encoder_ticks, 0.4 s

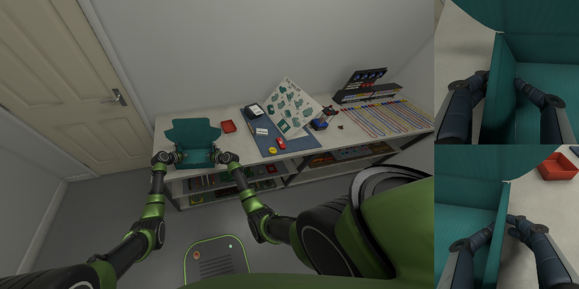R joints -6 7 81 44 -49 54, 675 -117 26, 78 -5 -62, 4 -99 13, 10, tips 0 -20 145, 12 6 148, -12 9 144. L joints -4 16 74 44 -62 56, 701 119 26, 68 -1 -73, -14 -98 -11, 23, tips 0 19 143, 12 -22 146, -12 -21 145. Torso joints 644. Base. Head -12 52. Camera 102 -16 844, 60 -13 -79, -21 -98 0
1977,2130,2975,2552,1485,2658,10,0,-20,145,12,6,148,-12,9,144,2008,2228,2891,2549,1344,2684,23,0,19,143,12,-22,146,-12,-21,145,644,0,0,2048,1912,2639

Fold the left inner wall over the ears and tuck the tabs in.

1983,2128,2962,2583,1481,2611,0,0,-19,144,12,-11,140,-12,9,144,2032,2238,2868,2615,1327,2663,5,0,1,136,12,-2,140,-12,-7,141,643,0,0,2048,1914,2639
